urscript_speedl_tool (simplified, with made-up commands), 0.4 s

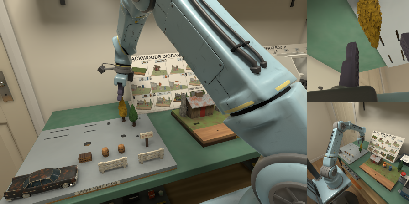R -143 229 654, -17 98 -1, 4 0 -100, 49. Base. Camera 370, -1 39 92, 100 3 0

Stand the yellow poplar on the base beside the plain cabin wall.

speedl(in_tool([0.016, 0.003, 0.087, 0.00, 0.00, 0.00]), a=5)
rq_move(82)
set_base([0.000, 0.000, 0.000])
